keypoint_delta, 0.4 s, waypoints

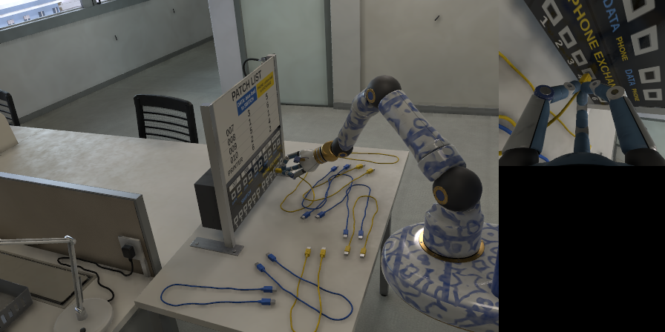R 37 846 1520, -80 47 37, 14 -45 88, 2, tips 0 -10 145, 6 3 144, -9 5 145. Base. Camera 938, -6 47 88, 99 12 0

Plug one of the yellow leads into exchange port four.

R493499503500499504499503496t500505498i498499499m506496497 B500500500
